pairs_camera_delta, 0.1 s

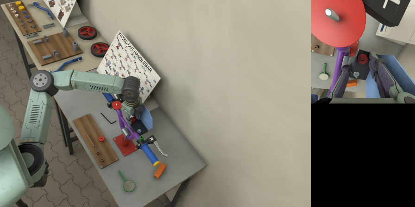R -111 71 1338, -4 56 83, 61 -64 47, 34. Base. Camera 1263, 14 -61 -78

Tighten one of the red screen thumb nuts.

position x=+0 y=+0 z=+0 rotation rx=-0.1 ry=+0.1 rz=+0.0 grip=-34 | base forward=+0 left=+0 turn_left=+0.0
